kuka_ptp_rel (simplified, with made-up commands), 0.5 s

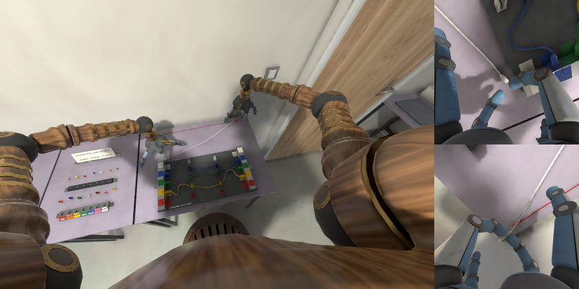R joints 43 73 -101 72 76 -75 24, 780 -329 959, 0 0 -100, 99 14 0, 3, tips 0 -12 161, 115 0 177, 0 11 161, -115 0 177. L joints 43 79 -122 93 -96 62 -106, 615 226 893, -13 -5 -99, -92 -36 14, 19, tips 0 19 162, 144 0 160, 0 -20 162, -146 0 157. Torso joints 525. Base. Camera 107 -15 1754, 52 -11 -85, -21 -98 0

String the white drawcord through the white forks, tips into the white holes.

R: GRIP(0.0)
L: PTP_REL {A1 -0.68, A2 -3.41, A3 -0.86, A4 -3.20, A5 -2.02, A6 -2.70, A7 9.59}
L: GRIP(20.0)
